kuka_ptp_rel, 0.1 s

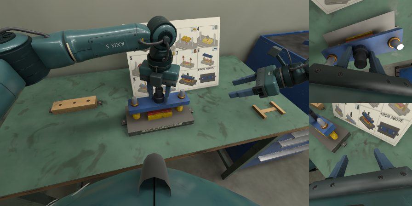R joints 101 75 -113 98 -46 44 -62, 503 -297 963, 37 66 -65, 87 -50 0, 70. L joints 91 11 -88 85 -89 93 57, 458 -15 966, 0 0 -100, -30 -96 0, 46. Torso joints 379. Base. Head 0 47. Camera 109 0 1307, 68 0 -73, 0 -100 0

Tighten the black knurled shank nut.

L: PTP_REL {A1 0.04, A2 0.07, A3 -0.06, A4 0.16, A5 -0.08, A6 -0.15, A7 11.87}
